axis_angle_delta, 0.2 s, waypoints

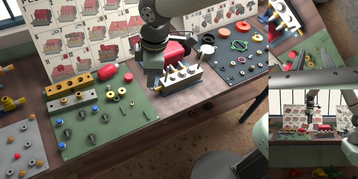R 360 -329 142, -1 0 -100, 45 89 0, 39. Camera 587 5 621, -28 -53 -80, -89 45 1

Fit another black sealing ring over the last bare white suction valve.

position: 9.8 1.7 -2.0; rotation: -0.02 0.00 -1.00 15.7
